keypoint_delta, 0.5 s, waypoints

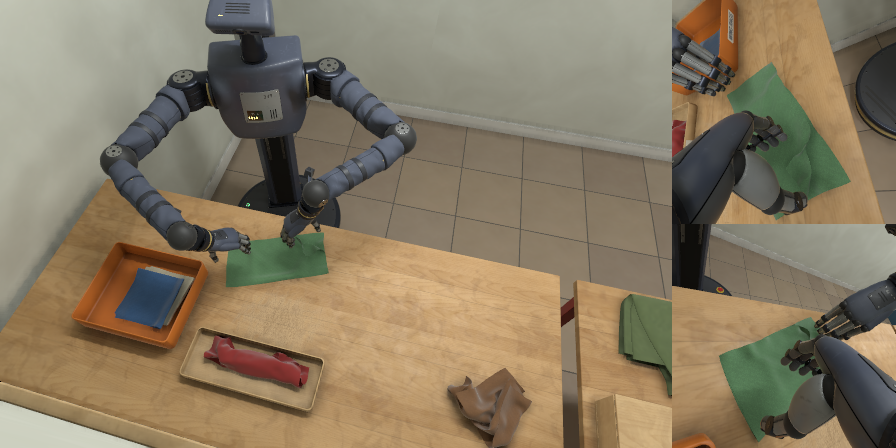R -334 1112 606, -6 100 -5, 80 8 60, 70, tips 15 4 124, 21 89 126, 4 89 125, -13 90 122, -28 91 108. L -111 1129 681, 28 96 4, 95 -28 12, 70, tips 15 -4 124, 21 -89 125, 4 -89 125, -12 -90 121, -27 -91 108. Base. Camera 1219, -1 85 53, 100 1 0

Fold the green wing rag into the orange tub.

R501499464496506536524496482t500500500i500500500m500500500r500499500l500500500 L492517463473490592511502496t500500500i500500500m500500500r500501500 B500500500
